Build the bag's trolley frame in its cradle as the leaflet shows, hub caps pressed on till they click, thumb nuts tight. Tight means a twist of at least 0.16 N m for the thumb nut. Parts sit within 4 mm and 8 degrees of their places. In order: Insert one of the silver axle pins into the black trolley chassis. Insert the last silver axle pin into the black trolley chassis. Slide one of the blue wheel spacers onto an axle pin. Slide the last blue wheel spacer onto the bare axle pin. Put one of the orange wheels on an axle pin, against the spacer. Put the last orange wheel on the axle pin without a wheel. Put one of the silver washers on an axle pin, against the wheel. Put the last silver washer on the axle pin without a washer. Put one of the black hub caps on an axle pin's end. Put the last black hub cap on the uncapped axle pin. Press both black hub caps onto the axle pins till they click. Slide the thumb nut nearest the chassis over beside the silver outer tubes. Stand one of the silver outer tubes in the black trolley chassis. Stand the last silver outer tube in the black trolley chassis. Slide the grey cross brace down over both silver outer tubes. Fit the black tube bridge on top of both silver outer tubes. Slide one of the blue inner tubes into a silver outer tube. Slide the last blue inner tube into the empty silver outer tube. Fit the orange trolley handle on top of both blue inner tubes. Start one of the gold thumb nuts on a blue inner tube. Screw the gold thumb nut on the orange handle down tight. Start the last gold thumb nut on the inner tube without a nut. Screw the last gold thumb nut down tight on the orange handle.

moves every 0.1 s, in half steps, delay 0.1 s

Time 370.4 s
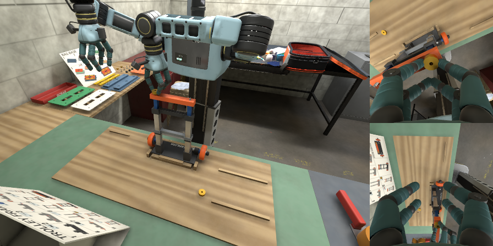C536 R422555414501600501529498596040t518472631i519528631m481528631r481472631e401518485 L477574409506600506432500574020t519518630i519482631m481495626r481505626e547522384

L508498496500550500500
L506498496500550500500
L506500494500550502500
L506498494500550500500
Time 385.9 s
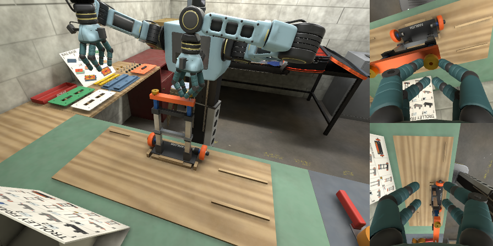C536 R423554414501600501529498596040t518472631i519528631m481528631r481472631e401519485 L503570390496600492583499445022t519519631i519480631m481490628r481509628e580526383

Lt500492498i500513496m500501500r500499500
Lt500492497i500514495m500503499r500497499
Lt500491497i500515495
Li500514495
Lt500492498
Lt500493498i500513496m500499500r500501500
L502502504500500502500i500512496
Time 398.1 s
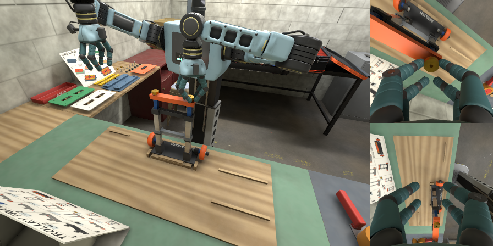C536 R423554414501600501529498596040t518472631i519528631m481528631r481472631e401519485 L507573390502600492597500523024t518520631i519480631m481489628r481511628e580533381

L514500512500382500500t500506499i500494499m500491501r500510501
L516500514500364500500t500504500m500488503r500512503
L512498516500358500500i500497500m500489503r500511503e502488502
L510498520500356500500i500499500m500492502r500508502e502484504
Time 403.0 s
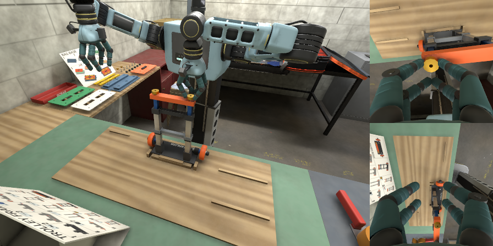C536 R422555414501600501529498596040t518472631i519528631m481528631r481472631e401519485 L509574398504600507414500552021t519518631i519481631m481494627r481507627e582527383

L514500484500646498500
L508498480500646500500
L504500480500644500500
L500500480500644500500e496512496
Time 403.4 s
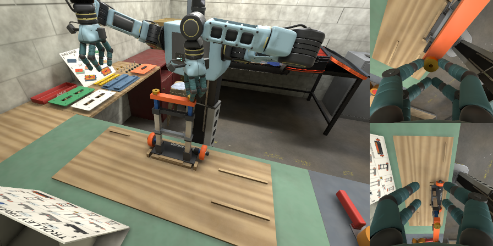C536 R422554414501600501529498596040t518472631i519528631m481528631r481472631e401519485 L511573395508600501484500599021t519518631i519481631m481494627r481507627e581529382

L496500482498644500500e496512496
L492498484498646500500e496506498
L488498486500646500500
L484500490500638500500
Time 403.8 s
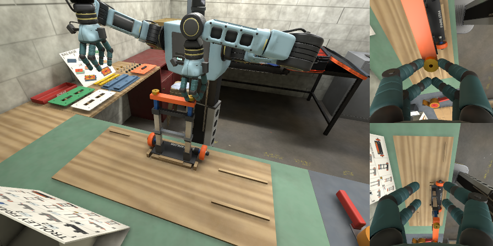C536 R423554414501600501529498596040t518472631i519528631m481528631r481472631e401518485 L510574392506600495563500577021t519518631i519481631m481494627r481507627e581532382

L488500494500598500500
L494500498498552500500
hold
L500498502500504500500t499491497i501513496m500501500r500500501
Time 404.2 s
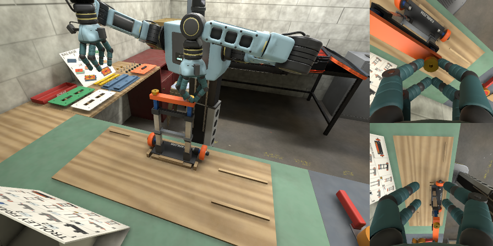C536 R423554414501600501529498596040t518472631i519528631m481528631r481472631e401519485 L508574390502600492597500525021t519518631i519481631m481494627r481507627e580533381

Lt499494498i501508497m500496502r500504502
Lt499495498i501507498m500495502r500505502
Li501507498
L502500502500494500500t500497499i500504499m500499500r500501500
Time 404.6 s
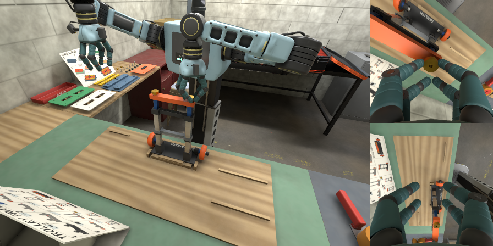C536 R423554414501600501529498596040t518472631i519528631m481528631r481472631e401519485 L508574390502600492597500523022t519518631i519480631m481491628r481510628e580533381

L504500502500486500500t500499500i500501500m500503499r500497499
L508498504500458500500t500502500i500498500m500501499r500499499
L512498508500418500500t500504500i500496500m500498500r500502500
L514500512500382500500t500508500i500493500m500489501r500510501e502488502
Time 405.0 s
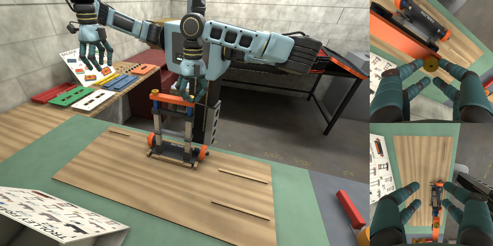C536 R423554414501600501529498596040t518472631i519528631m481528631r481472631e401519485 L508574390503600492595500531024t518519631i519479631m481491628r481510628e580533381

L514500516500364500500t500505500i500493499m500487502r500512502e500482504
L512500518500358500500i500498500m500488502r500511502
L508498520500358500500i500501500m500492502
L504498520500358500500r500504501
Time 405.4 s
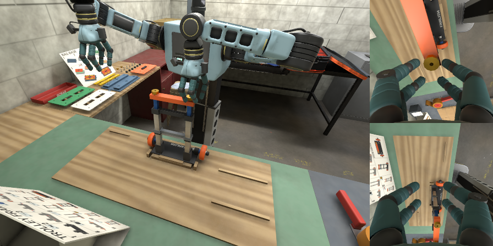C536 R423555414501600501529498596040t518472631i519528631m481528631r481472631e401519485 L510574392507600496550500587037t518525631i519472631m481480630r481521630e581531382

L500498522500358500500
L498500522500358500500r500502501e502486504
L494500520500358500500m500499500e502486504
L492498518500358500500e504482506
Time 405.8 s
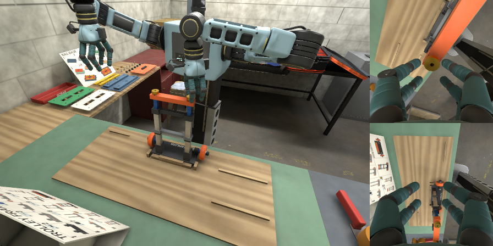C536 R423554414501600501529498596040t518472631i519528631m481528631r481472631e401519485 L510574396508600503469500595035t518525631i519474631m481475631r481525631e581530382

L488498516500358500500e502486504
L484498512500358500500e502486504
L482498508500358500500e502486504
L482498504500358500500e502484506
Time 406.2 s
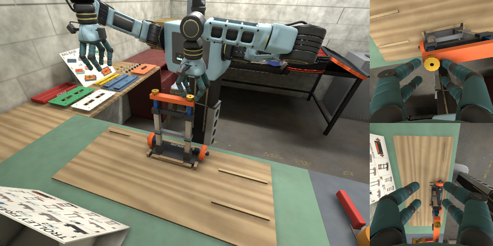C536 R423554414501600501529498596040t518472631i519528631m481528631r481472631e401518485 L508573398503600507408500540035t518525631i519474631m481475631r481526631e582527383

L482498500500356500500e502484506
L482498496500356500500e502484506
L482498492500358500500e502482506
L486498488500358500500e502482506
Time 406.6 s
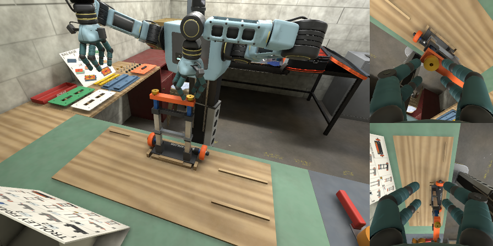C536 R423554414501600501529498596040t518472631i519528631m481528631r481472631e401519485 L505573398497600507409500458035t518525631i519474631m481475631r481526631e582524384

L488498486500358502500e502480508
L492498484500358502500
L498500482500358500500
L502498482500358500500
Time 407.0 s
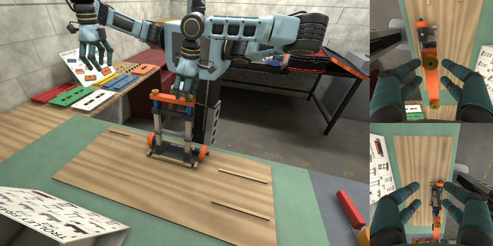C536 R423554414501600501529498596040t518472631i519528631m481528631r481472631e401519485 L502573395492600503470500404035t518525631i519474631m481475631r481526631e583521386

L506498482500358500500
L506498486500382500500e498480508
L506500492500428500500e498484506
hold
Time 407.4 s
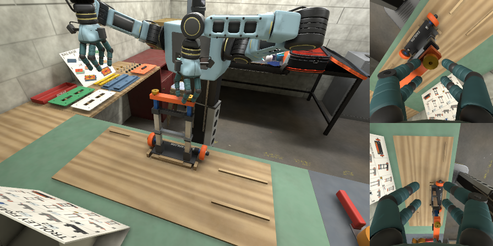C536 R423554414501600501529498596040t518472631i519528631m481528631r481472631e401519485 L502573392492600496549500413035t518525631i519474631m481475631r481526631e583518387

L502500502500492500500
hold
hold
Lt500495500i500505500m500504500r500494500
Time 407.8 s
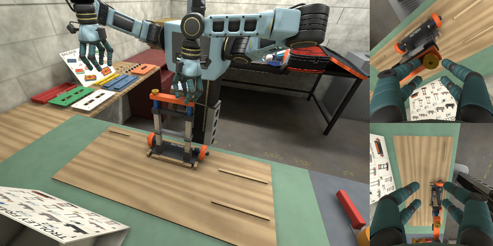C536 R423554414501600501529498596040t518472631i519528631m481528631r481472631e401518485 L503573391493600495561500420035t518525631i519474631m481475631r481526631e583517387

L502500504
Lt500495500i500505500m500504500r500494500
L502500506500508500500t500495500i500505500m500504500r500494500
L498498510500546500500t500495500i500505500m500504500
